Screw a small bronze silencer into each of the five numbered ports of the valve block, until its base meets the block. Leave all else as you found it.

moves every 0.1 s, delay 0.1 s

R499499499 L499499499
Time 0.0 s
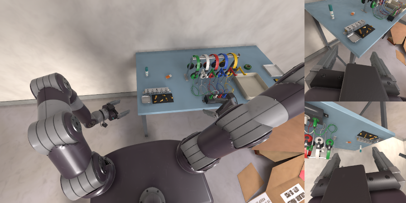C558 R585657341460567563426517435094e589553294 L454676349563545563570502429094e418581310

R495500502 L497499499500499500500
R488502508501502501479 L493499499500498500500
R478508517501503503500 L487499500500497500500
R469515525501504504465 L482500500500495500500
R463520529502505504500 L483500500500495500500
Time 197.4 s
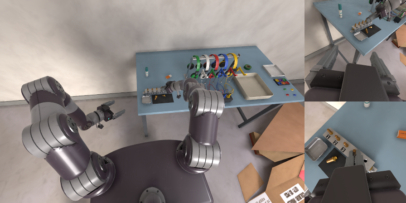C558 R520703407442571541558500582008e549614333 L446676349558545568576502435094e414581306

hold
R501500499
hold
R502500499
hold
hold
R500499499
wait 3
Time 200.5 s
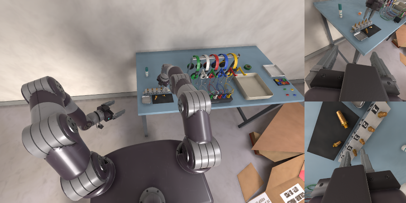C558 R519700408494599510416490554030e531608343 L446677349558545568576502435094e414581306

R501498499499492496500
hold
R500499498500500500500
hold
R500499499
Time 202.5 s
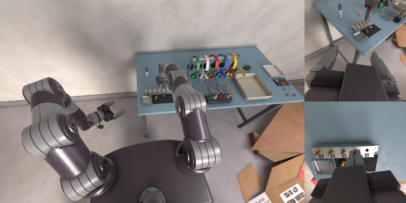C558 R519701408499600508599499517007e529607345 L446677349558545568576502435094e414582306

R501501500500559505500
R501501500499558506500
R501501500500558506500
R501501500500558506500
R501501500500558505500
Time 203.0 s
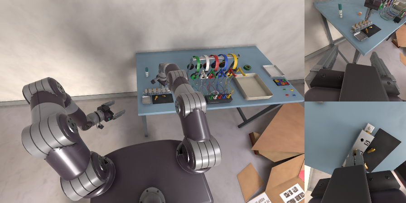C558 R519701408499600507563506422007e530607345 L446677349558545568576502435094e414582306

R501501500500558505500
R501501499500559505500
R501501499500558505500
R501501499500558505500
R501501499500558505500
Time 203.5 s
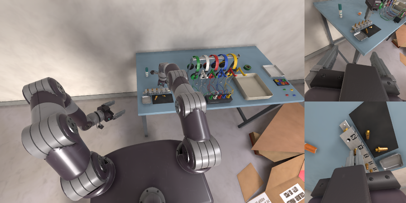C558 R519701408499600508453506412007e530607345 L446677349558545568576502435094e414582306

R501501499500558505500
R501501499500541504510
R501501499500497500507
R501501499500459496500
R501499499501443495500e500505499
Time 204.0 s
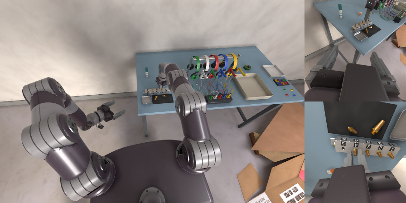C558 R519701408499600508417503445014e529607345 L446677349558545568576502435094e414582306

R500498498501441495500
R500498498501441495500
R500498499501441495500
R501500499500441495500
R501499499500442495500
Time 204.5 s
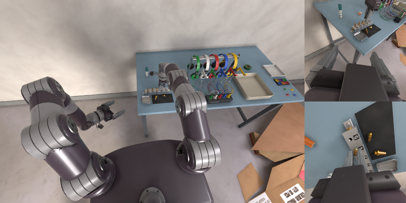C558 R519700408499600508499508400014e530606345 L446676349558545568576502435094e414581306

R501499499501441495500
R500499499501441495500
R500499499501442495500
R500499499501442495500
R501499499501442495500
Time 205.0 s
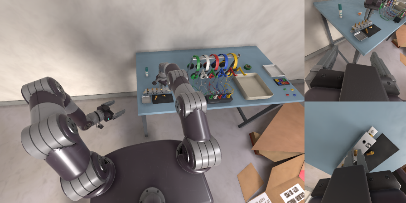C558 R519700408499600508592505461014e530606345 L446676349558545568576502435094e414581305

R501499499500442494500
R501499498500441494500
R500499498501441495500
R500499499501441495500
R500499499501441495500
